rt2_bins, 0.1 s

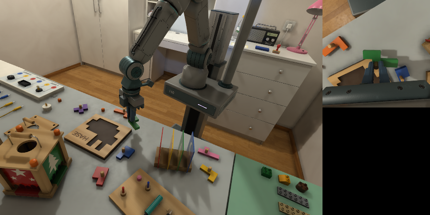R 515 -42 88, 0 0 -100, 17 99 0, 11. Base. Camera 920 378 560, -68 -46 -58, -61 78 10

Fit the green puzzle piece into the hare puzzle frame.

0 140 126 130 128 128 101 255 128 128 128
